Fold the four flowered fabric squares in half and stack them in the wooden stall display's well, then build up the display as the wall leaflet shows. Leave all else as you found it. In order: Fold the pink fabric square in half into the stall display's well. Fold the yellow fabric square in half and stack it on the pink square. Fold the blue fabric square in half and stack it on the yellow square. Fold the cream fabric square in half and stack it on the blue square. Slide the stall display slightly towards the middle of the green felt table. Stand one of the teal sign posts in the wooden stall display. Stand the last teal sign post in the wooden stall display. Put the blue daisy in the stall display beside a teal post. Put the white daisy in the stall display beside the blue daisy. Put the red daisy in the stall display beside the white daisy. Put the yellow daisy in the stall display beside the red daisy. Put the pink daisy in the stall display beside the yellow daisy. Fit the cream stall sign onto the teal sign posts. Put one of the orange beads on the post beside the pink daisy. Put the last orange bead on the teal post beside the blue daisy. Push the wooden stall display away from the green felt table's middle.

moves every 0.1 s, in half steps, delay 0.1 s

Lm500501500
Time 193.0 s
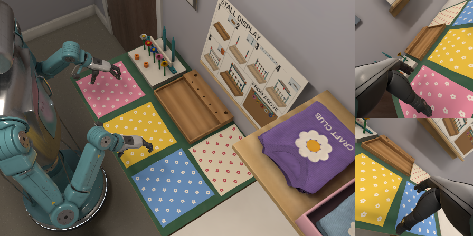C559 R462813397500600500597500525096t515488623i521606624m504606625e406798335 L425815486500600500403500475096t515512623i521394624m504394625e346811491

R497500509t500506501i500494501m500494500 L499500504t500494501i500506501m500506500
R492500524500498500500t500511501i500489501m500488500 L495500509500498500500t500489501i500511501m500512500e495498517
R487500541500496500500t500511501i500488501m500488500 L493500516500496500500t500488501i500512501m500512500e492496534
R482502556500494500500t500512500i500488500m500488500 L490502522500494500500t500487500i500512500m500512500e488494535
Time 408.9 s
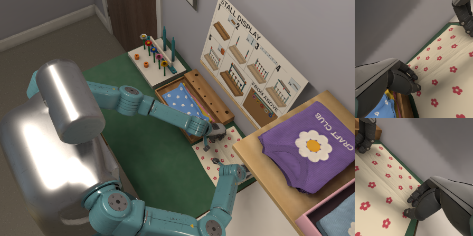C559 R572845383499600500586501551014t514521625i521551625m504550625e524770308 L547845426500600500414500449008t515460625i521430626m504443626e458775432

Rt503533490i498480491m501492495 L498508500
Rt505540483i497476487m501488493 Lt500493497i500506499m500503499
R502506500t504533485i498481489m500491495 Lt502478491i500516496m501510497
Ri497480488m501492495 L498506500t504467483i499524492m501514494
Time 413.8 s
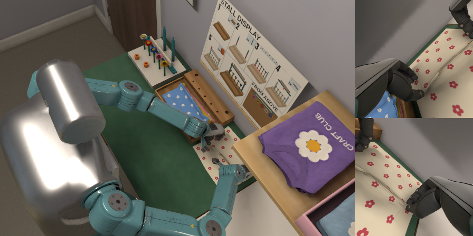C559 R572845383499600500586501551000t515532623i521545624m505544623e524770308 L544843425501600501414501449032t516477625i521430625m504430625e457775437

L488502492
L491504494
L493506495
L495506497
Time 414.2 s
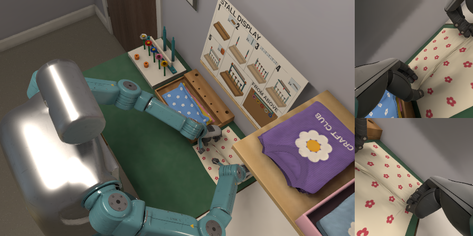C559 R572845383499600500586501551000t515532623i521545624m505544623e524770308 L542844423501600501414501449032t515476625i521430625m504430625e455776439

hold
L500502500
L502502500
hold
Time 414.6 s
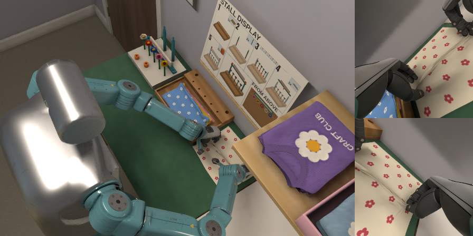C559 R572845383499600500586501551000t515532623i521545624m505544623e524770308 L541844423501600501414501449032t515476625i521430625m504430625e455777440

hold
L500502500
L500504500
L500508500
L502508500
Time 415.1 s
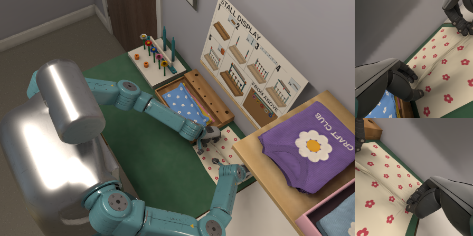C559 R572845383499600500586501551000t515532623i521545624m505544623e524770308 L541845423501600501414501449032t516476625i521430625m504430625e455777439

L500510500
hold
L500508502t501500499
hold
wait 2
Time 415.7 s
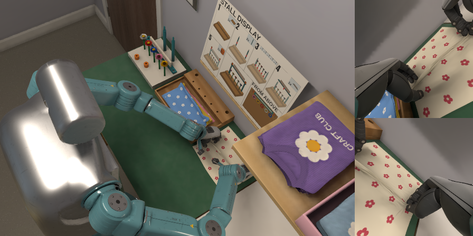C559 R572845383499600500586501551000t515532623i521545624m505544623e524770308 L541845423501600500414501450032t515477624i521430625m504430625e455777439

Li500499500
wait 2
Li500500501
Lt501490499i500506499m500503500
Lt502478495i499514496m500507498
L498506500t504467488i499522492m500512496
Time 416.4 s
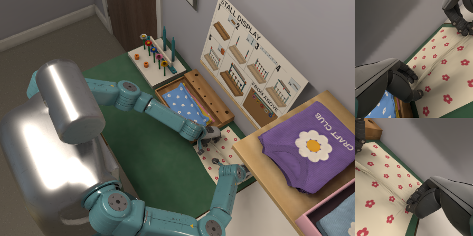C559 R572845383499600500586501551000t515532623i521545624m505544623e524770308 L541845423501600501414501450030t515476624i521431626m504431625e455777439

Lt503471488i499520493m500512496
L500504500t502482492i500513495m501510497
L500506502t502482492i500514495
Lt502481491i500515494m500506498
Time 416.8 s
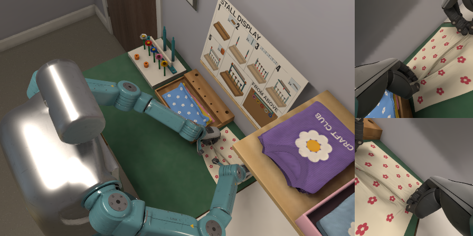C559 R572845383499600500586501551000t515532623i521545624m505544623e524770308 L541845423501600501414501449000t517457620i521443622m504442622e455777439

Lt502480490i499517494m500507498
L500508500t502479490m500508498
Lt502478490i498518493m500508498
Lt502477489i499519492m500508497
L498508502t503476489m501508497
